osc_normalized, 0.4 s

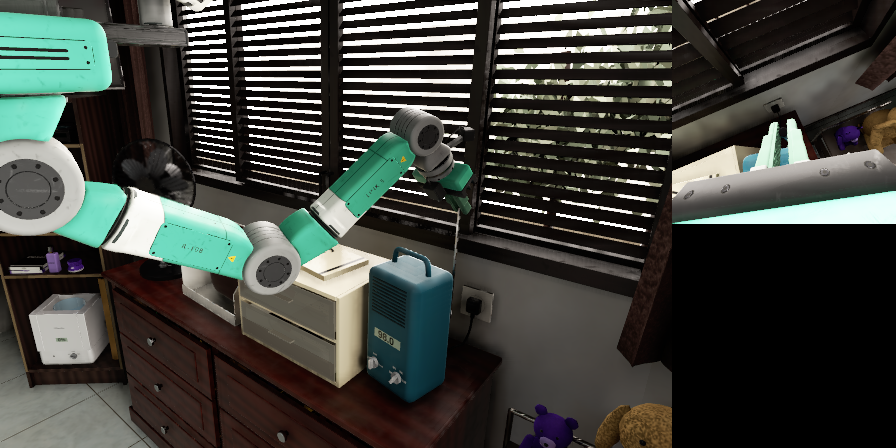R 681 -275 435, 65 -14 -74, -20 -98 0, 11. Camera -177 -657 699, 73 61 -32, 64 -77 0

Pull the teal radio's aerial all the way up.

[-0.002, -0.002, 0.231, 0.000, 0.000, 0.000, 0.84]
